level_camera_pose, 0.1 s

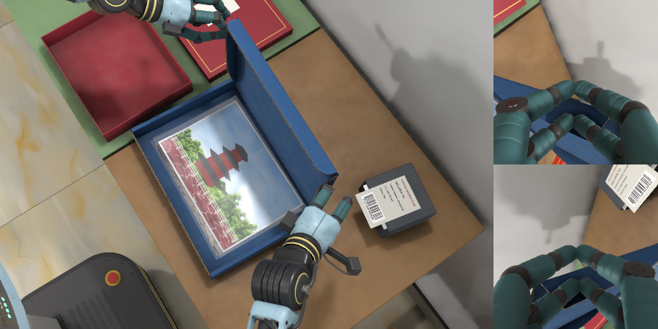R 162 950 240, 48 52 71, -28 86 -43, 0, tips 18 -6 130, 19 7 130, -19 10 131, -19 -3 129. L -37 951 580, 85 52 7, 51 -86 4, 0, tips 18 5 130, 19 -8 130, -19 -8 130, -19 5 128. Base. Camera 1221, 1 95 30, 100 -1 0
R540737310548552571472586457000t500500500i500500500m500500500r500500500 L491738395585552507551414504000t500500500i500500500m500500500r500500500 B500500500

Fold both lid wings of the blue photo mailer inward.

R542738307547552571472586457000t500502500i500496498m500496498r500501500 L493738391585552507552414504000t500498499i500504499m500504498
